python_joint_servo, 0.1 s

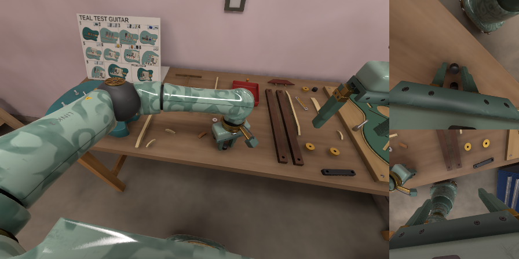R joints 116 61 -88 120 -117 126 -163, 393 -265 1120, 0 0 -100, 0 -100 0, 110. L joints 84 2 -95 78 108 -98 -45, 460 -47 877, 0 0 -100, -46 89 0, 34. Torso joints 330. Base. Head 10 52. Camera 143 13 1359, 61 11 -79, 17 -98 0
right.servo_j([2.018, 1.058, -1.536, 2.102, -2.044, 2.193, -2.840])
right.gripper.move(0.110)
left.servo_j([1.460, 0.034, -1.661, 1.358, 1.878, -1.718, -0.786])
left.gripper.move(0.034)
torso.move(0.330)
base.move(0.000, 0.000, 0.000)
head.move(0.174, 0.907)

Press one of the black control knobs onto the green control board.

left.servo_j([1.459, 0.032, -1.661, 1.354, 1.878, -1.718, -0.789])
left.gripper.move(0.000)
head.move(0.173, 0.908)
